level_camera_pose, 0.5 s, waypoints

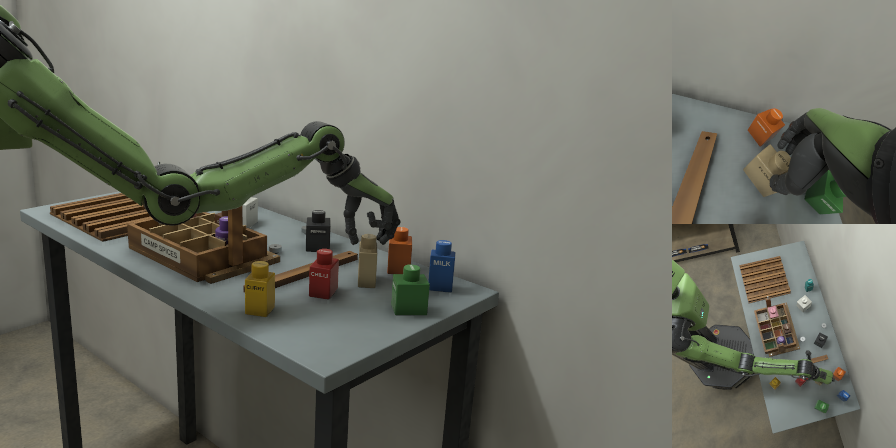R 80 462 1316, 0 100 0, 95 0 30, 41, tips 15 19 124, 24 75 126, 6 74 126, -10 40 66. Base. Camera 557, 1 32 95, 100 -4 0
R520615579500600500595500530041t500500500i500500500m500500500r500500500 B500500500

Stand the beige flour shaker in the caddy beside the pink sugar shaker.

R520615579501600500595500530025t500507500i500491499m500490499
